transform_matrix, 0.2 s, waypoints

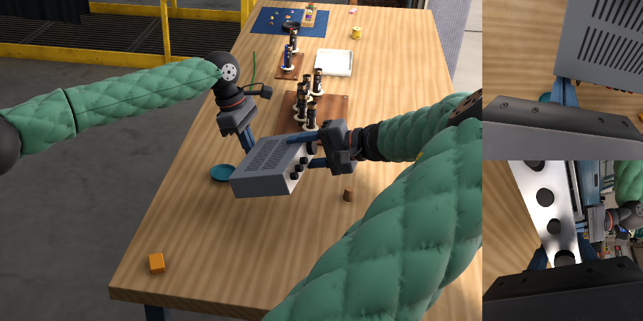R 920 -314 151, 21 91 -37, 8 36 93, 51. L 972 -204 104, -8 -36 -93, -98 22 0, 3. Camera -88 -383 813, 81 16 -56, 19 -98 0
right matrix: -0.975 0.083 0.206 0.920 0.222 0.362 0.905 -0.314 0.000 0.928 -0.372 0.151; gripper: 0.051
left matrix: -0.201 -0.976 -0.082 0.972 -0.907 0.217 -0.361 -0.204 0.370 0.001 -0.929 0.104; gripper: 0.003

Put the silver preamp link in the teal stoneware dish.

right matrix: -0.975 0.092 0.204 0.919 0.224 0.341 0.913 -0.318 0.014 0.936 -0.353 0.155; gripper: 0.041
left matrix: -0.202 -0.977 -0.072 0.976 -0.909 0.215 -0.358 -0.192 0.365 -0.007 -0.931 0.099; gripper: 0.000
